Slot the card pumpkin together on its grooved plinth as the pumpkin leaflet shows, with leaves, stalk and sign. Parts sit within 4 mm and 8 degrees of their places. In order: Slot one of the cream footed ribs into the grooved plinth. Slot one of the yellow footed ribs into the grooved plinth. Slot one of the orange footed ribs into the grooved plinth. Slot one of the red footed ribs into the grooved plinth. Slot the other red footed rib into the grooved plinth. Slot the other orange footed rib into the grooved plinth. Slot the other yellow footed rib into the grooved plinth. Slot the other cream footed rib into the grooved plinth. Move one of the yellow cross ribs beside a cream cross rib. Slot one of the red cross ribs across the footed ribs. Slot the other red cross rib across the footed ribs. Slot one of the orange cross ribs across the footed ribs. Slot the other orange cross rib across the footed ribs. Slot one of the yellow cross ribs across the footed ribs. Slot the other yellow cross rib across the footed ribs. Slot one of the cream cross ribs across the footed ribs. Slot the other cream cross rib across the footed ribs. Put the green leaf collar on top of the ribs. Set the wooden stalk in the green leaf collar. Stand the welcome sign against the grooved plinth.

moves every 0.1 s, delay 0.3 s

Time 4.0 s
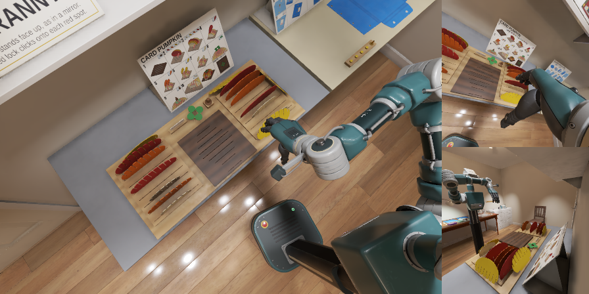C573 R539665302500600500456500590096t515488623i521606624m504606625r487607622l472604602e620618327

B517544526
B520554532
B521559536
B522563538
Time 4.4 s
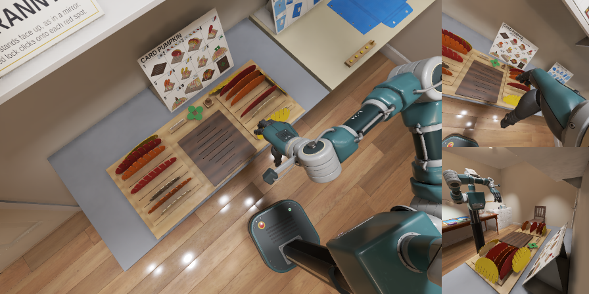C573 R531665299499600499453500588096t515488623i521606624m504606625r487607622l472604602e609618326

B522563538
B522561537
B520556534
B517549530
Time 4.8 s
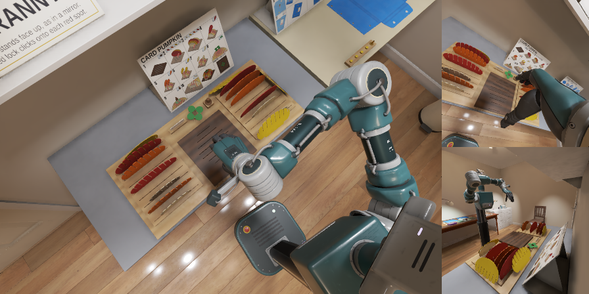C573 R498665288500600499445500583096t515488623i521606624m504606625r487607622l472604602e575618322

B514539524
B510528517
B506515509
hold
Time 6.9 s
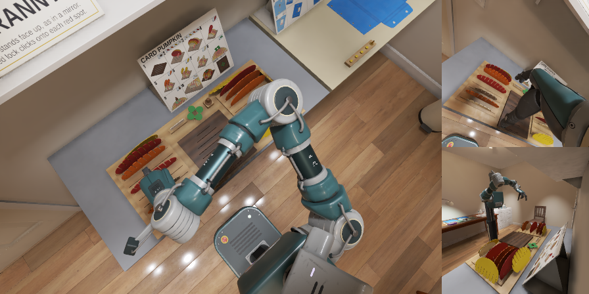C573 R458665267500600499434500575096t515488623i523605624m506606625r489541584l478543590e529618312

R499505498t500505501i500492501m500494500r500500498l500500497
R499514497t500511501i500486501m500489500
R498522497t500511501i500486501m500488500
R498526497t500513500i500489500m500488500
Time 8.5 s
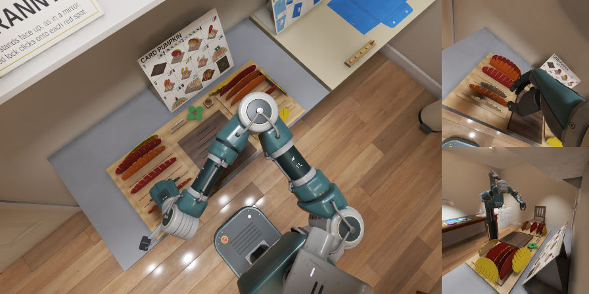C573 R455698265500600500434500575021t515528624i524564626m506565625r490540566l478539559e521633312

R498528498t500501500i500499500m500499500r500500501l501500500
R498528498t500504499i499498499m500497499r500500499l501500499
R498529498t500508498i499497499m500496499r500501498l500500498e493516496
R498528497t499499501i500502501m500501501r500500501l500500501e493514495
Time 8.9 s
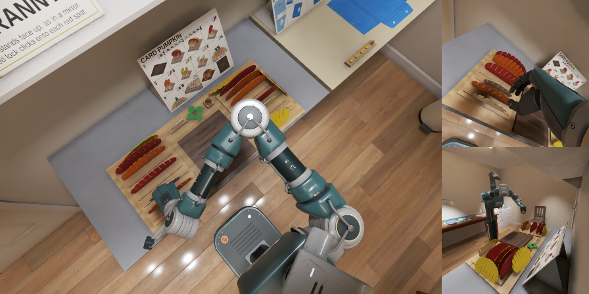C573 R454709265500600501434500575011t516533623i523559625m506561624r490540565l479539559e518640312

R498528497501500501500i501504501l500500501
R498528497r500500502
R499526498
R499523498
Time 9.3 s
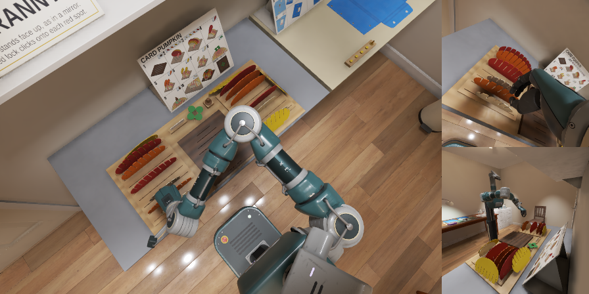C573 R453721264500600501434499575008t515536623i523559625m506559625r490540565l479539559e515646310

R500517499
hold
hold
hold
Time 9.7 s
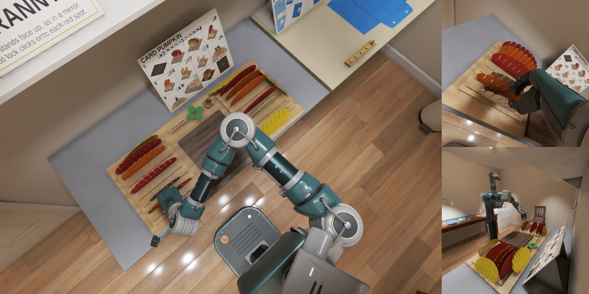C573 R452731264500600501434499575014t515532625i524562625m506561626r490540566l479539559e514653309

hold
R500500499
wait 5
R501499498
hold
hold
R500500499
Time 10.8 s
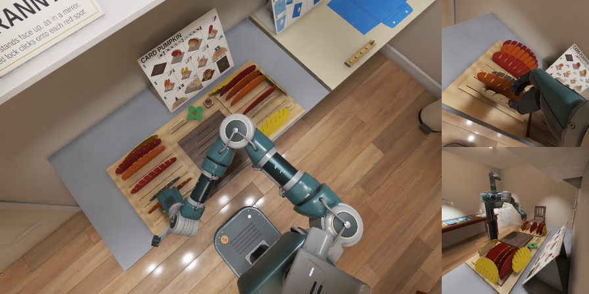C573 R452733264499600501434498575014t515532625i524562625m506561626r490540566l479539559e513655309

hold
R500501499
R501506501e501501501
R501513503e501503501
R501518503
R501520502499500499500
R501518500
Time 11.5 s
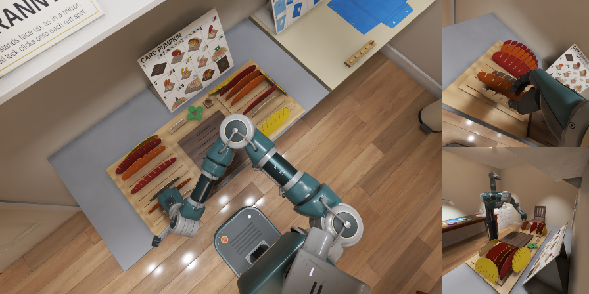C573 R452733264499600502434498575014t515532625i524562625m506561626r490540566l479539559e513655309

R501515500500500500500
R501508499
Rm500502500
hold
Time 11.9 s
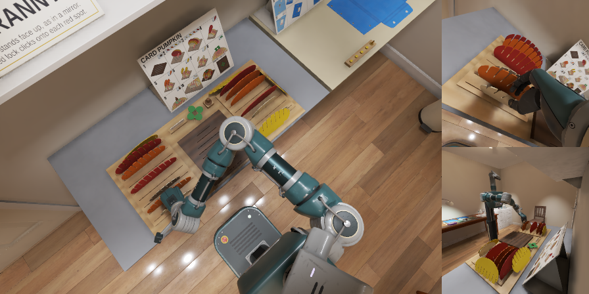C573 R453741265500600500434500575014t515532625i524562625m506561626r490540566l479539559e514659309

Rm501502500
Rt500504500i500498500m501498500
Rt500506500i500496500m500496500
Ri500495500m500496500
Rt500506500i500495500m500496500
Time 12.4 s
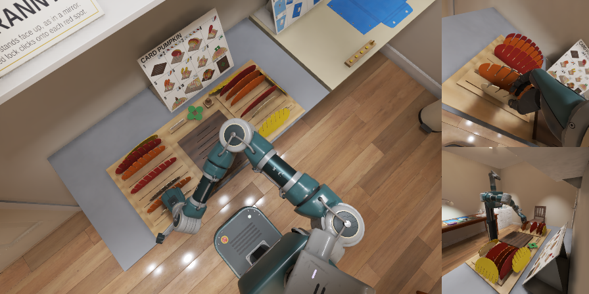C573 R453742265499600502434498575014t515532625i524562625m506560625r490540566l479539559e513661308

Rt500506500i500495500m500496501
Ri500495500m500496501
Rt500501499i500495500m500501500
Rt501506498i499499499m500498498
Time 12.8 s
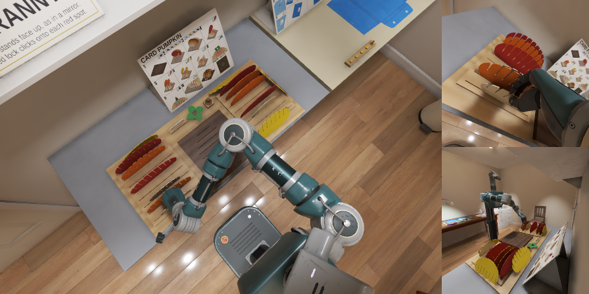C573 R453743265500600501434499575003t515538625i524557625m506555625r490540566l479539559e513661308

Rt501512496i499497498m499495497r500500498l500500498
R500500499t502517494i498496498m499493497r500500497l501500497
Ri498494497
Ri498493497m500492496r500500497l501501497
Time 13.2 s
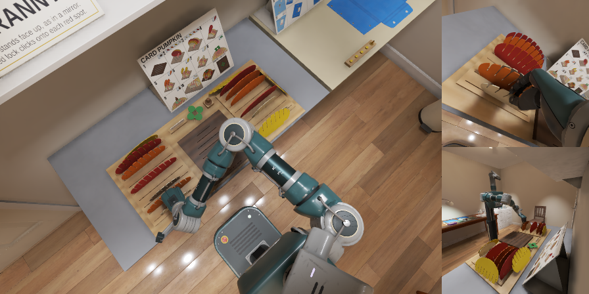C573 R453743265500600501434499575000t515539625i524553626m506554625r490540566l479539559e513661308

Rr500500497
Rl500500498
Ri499494498r500500497l500500498
R500498499
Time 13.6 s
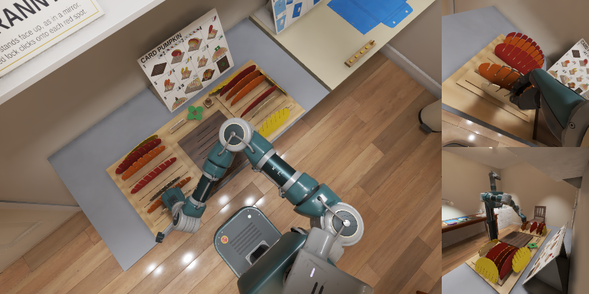C573 R453743265500600501434499575000t515542624i523554625m506554625r490540563l479539556e513661308

R500491499r500501497l500501498
R501481499
R505469502e506479507
R511462506501501501500r500501498l500501498
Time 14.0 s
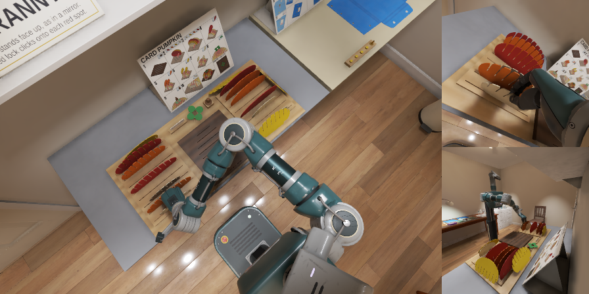C573 R453743265500600501434499575000t515542624i523554625m507554625r490540559l479540553e513661308

R522462514502501502500
R532468520503500503500e529474521
R538476527504500504500t501514495r499502499e537476525
R539483530505500505500e540483523
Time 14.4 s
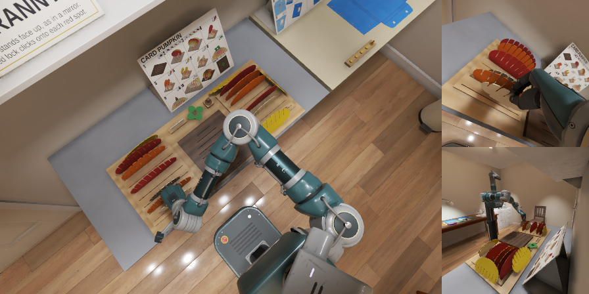C573 R456730267499600502434498575000t515542624i524554625m507554625r490541557l478541551e516653311

R537488534506500507500e545489523
R533493537508500509500e546494521
R527498540511500511500e543498518
R521503541512500512500e542508515
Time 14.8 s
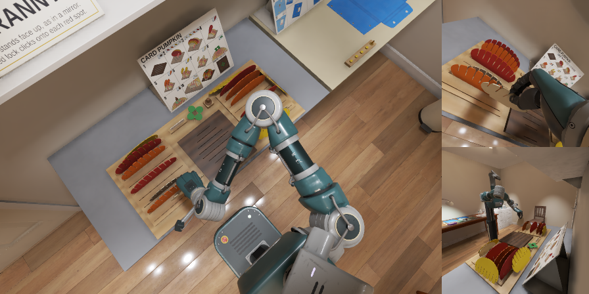C573 R470721279492599508435489575000t515542624i524554625m507554625r490543556l478541551e530644321

R517508542512499513500e549525514
R516513543512499513500e558539514
R516518544512500512500
R516521545511500511500e565546501
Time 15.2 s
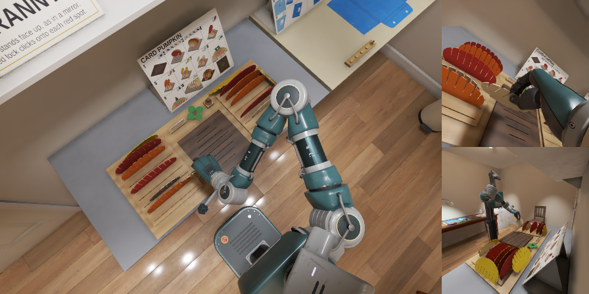C573 R480720297476595522438468572000t515542624i524554625m507554625r490543556l478541551e548644328

R514523543510499510500e565546495
R517525544509499509500e556537490
R514524540508499509500e540525490
R512523536507499507500e527516492
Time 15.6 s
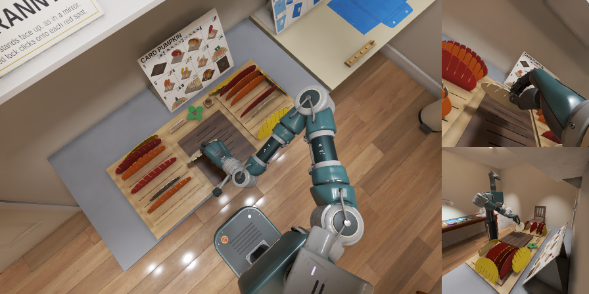C573 R485727316461585535444448565000t515542624i524554625m507554625r490543556l478541551e571659332

R509518527505499505500
R506512518504500504500
R503506508
hold
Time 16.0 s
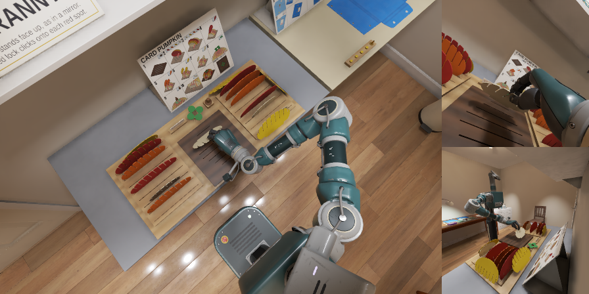C573 R491737333452576543450436558000t515542624i524554625m507554625r490543556l478541551e589671329

R500498499500500500500
hold
hold
hold
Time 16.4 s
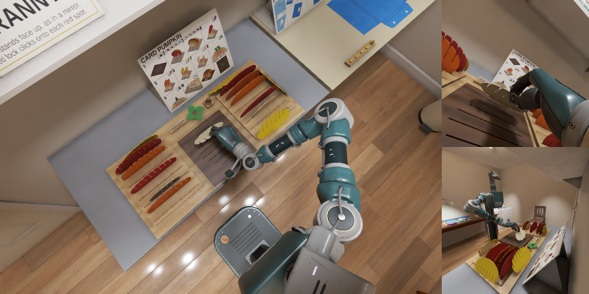C573 R492739337450574545452433557000t515542624i524554625m507554625r490543556l478541551e591672328

hold
hold
R499499499
hold
R499499499
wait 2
R501506499501497499500
R502512500501494499500
R502513500501493499500
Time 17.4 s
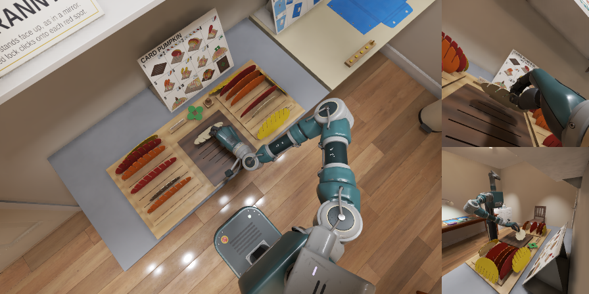C573 R492739337450574545452433557000t515542624i524554625m507554625r490543556l478541551e591672328

R501509500501495499500
R498505501e503505498
R495502503e502506498
R493500503501502499500
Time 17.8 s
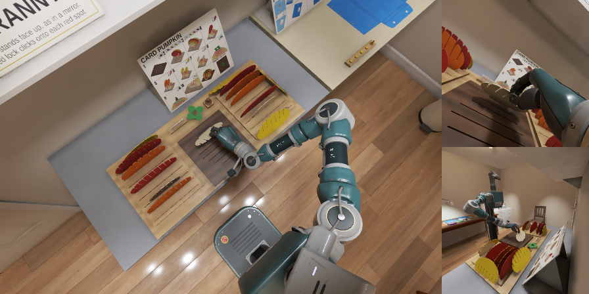C573 R492742337448574542448433553000t515542624i524554625m507554625r490543556l478541551e592673327

R492500501502505498500
R491500499502507496500
R491500500500508493500
R491498504496506491500
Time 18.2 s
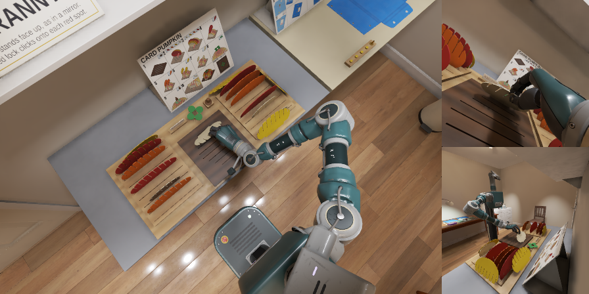C573 R491744339448574542446433552000t515542624i524554625m507554625r490543556l478541551e592675327

R492496507492503490500
R493496510490501490500
R493497510489500490500
R492498511487500489500t500513495m499492496e492476506
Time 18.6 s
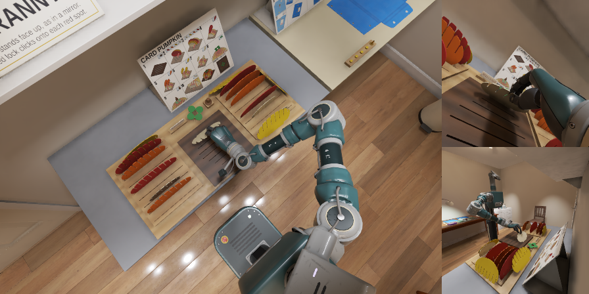C573 R487743339459579546446438557000t515542624i524554625m507554625r490543556l478541551e586675328

R491499513486500487500
R490500513486500487500
R490502512488500489500
R491500509492500494500
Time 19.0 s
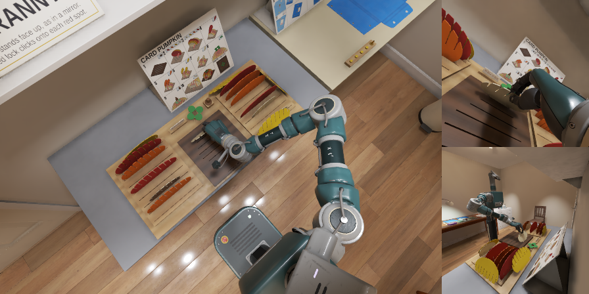C573 R485741342471590533438456565000t515542624i524554625m507553625r490543556l478541551e584668330

R493500506
R496500503
hold
hold
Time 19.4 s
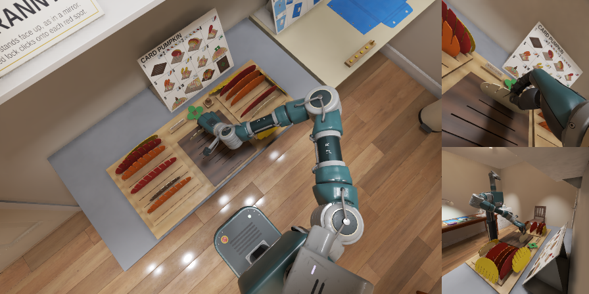C573 R481742347484597518433476571000t515542624i523554625m507553625r490543556l478541551e578660332

hold
hold
Rt500507498i500497499m499496498
Rt501500500i500499500m500499500
Rt500499500i500501500m500501500
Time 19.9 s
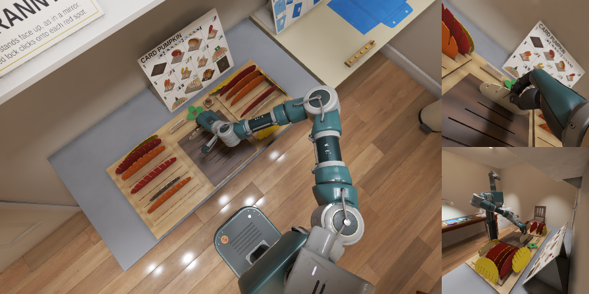C573 R480742348485597517433477571000t515541625i524555625m507554625r490543556l478541551e577660332

Rt500498500i500502500m500502500
Rt500498500i500503500m500502500
Rt500498500i500503500m500503500
Rt500493500i500506500m500506500r500498504l500499503
Ri500504500r500499504
Rr500498507l501498506
Rr500500504l501499504
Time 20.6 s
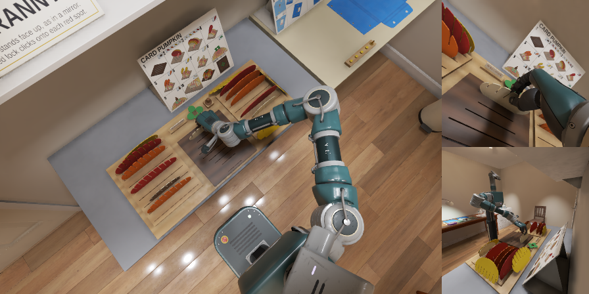C573 R480743348485597517433477571004t515538625i524557625m507556625r490543556l478541551e576660332

Rm499500500r500500504l500500502
Rr500500502l500500502
R500494499r500500502l501499502
R500484498l501499503
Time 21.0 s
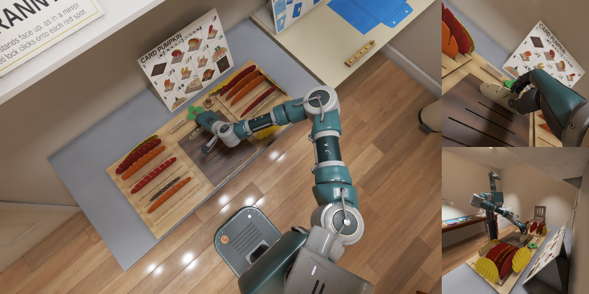C573 R480743348485597517433477571014t515532625i524561625m507562625r490541562l478539556e576660332

R500473498r500500501e506482501
R500466498r500499501e506477501
R500470499
R499483499r500499501
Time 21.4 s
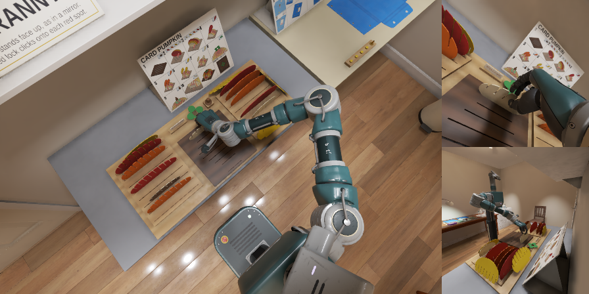C573 R480740348485597518433477571014t515532625i524561625m506561625r490541565l479539559e577659332

hold
hold
R500499498
R501499502501500500500t500498500i500502500m500502500
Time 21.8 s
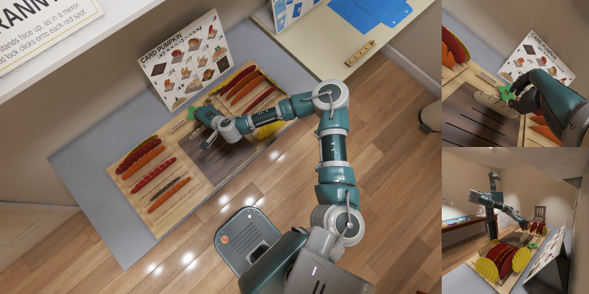C573 R480729348485597518433477571014t515532625i524561625m506561625r490540566l479539560e579652332

R503500510503501499500
R506502521505502498500
R508503531507503498500
R510503538508504498500
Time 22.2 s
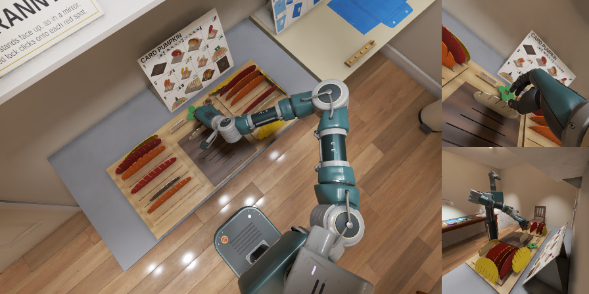C573 R480729348485597518433476571015t515532625i524562625m506562625r490540566l479539560e579652332

R512503543509505497500e497502501
R512503545510505496500e495501501
R511502546510505496500
R511502542509504497500
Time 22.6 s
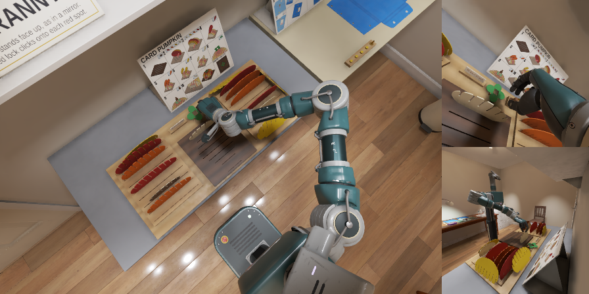C573 R483730361488596527435472571018t515530625i524563625m506563625r490540566l479539560e580653332

R510501536508504498500
R508502526506503498500
R504504515504502499500
R502505506502501499500e495502500
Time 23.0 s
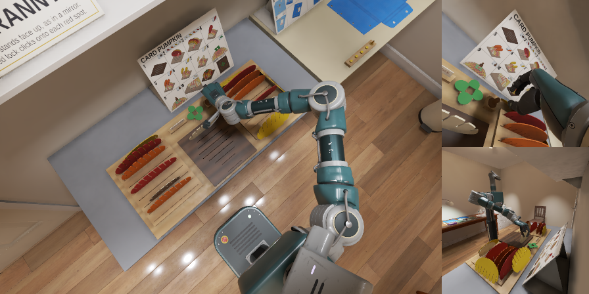C573 R488732380495592539439466571018t515530625i524563625m506563625r490540566l479539560e578654332

hold
R499499499501500500500
hold
hold
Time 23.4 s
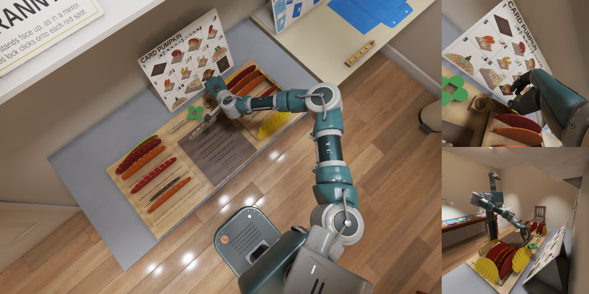C573 R490734388498590545440463571018t515530625i524563625m506563625r490540566l479539560e577657332

hold
R500508499
R500518499
R500527500501500500500
R500528502
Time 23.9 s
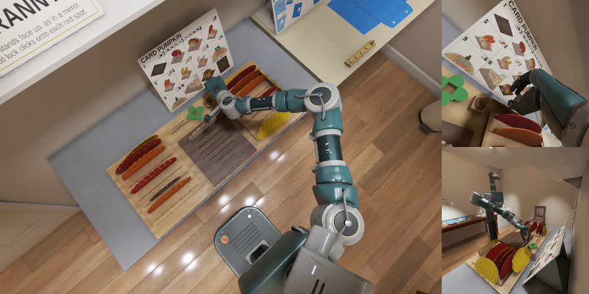C573 R490734389498589545440463571018t515530625i524563625m506563625r490540566l479539560e576656332

R500525505501500500500e489515498
R501518509
R502514511
R502511509
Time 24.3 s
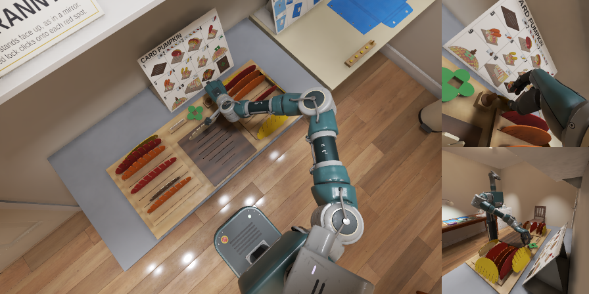C573 R490743389498589546440462571018t515530625i524563625m506563625r490540566l479539560e573663332

R501506505
R500501501
hold
hold
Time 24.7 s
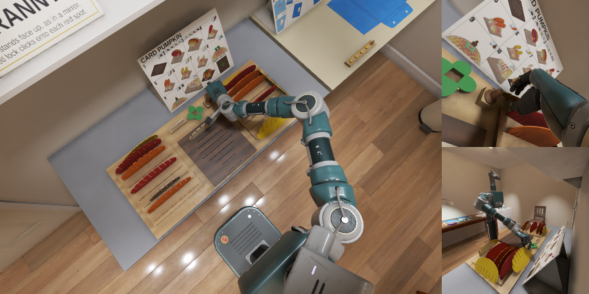C573 R490750394498589546440462571018t515530625i524563625m506563625r490540566l479539560e570667331

R500497500499500499500t500507500i500495500m500495500
R499494501498499498500
R498492502497499497500t500507500i500495500m500495500
R499493502497499497500t500506500i500494500m500495500
R501494501497499497500t500506500i500495500m500495500
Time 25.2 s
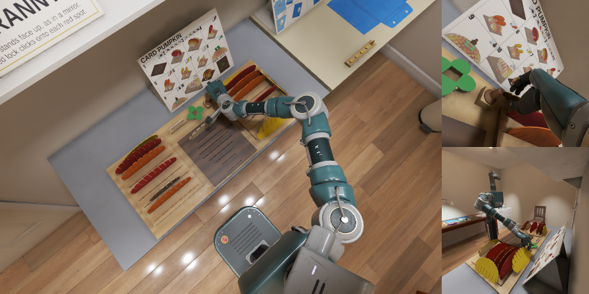C573 R491751395499589546440463571016t515531625i524562625m506563625r490540566l479539560e570667331

R502494499498498497500t500506500i500494500m500495500
R503494498498498497500t500502499i500499499m500495500e502497501
R503495498497499497500t501509497i499496498m500497498r500500499l500500499e504499500
Rt502517493i498493497m500494496r500500497l501500498e501500500
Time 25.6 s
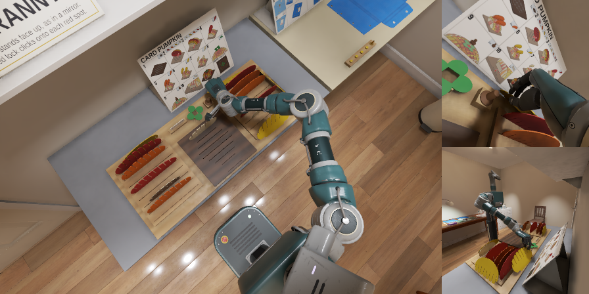C573 R490748396501591542438468571002t515539625i524556626m506556625r490540566l479539560e569664331

Rt503523490i497490496m499493495l501500497
Rt503521491r500500497
Rm499491495r500500497l501500497
Rt503519492i498489496r500500497
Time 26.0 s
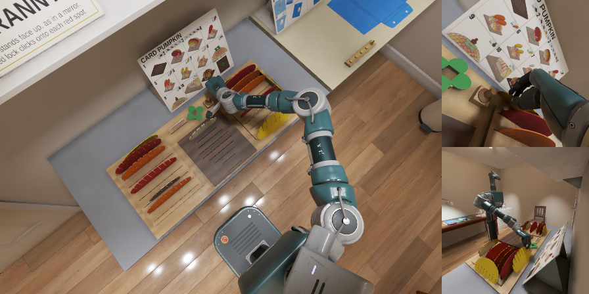C573 R491747395504592539435473571000t515541625i524554625m506554625r490540565l479539559e570662332

Rr500500497l501500498
R500498498r500501497l500500498
R500490498
R500479498i498490496r500501497l500501498
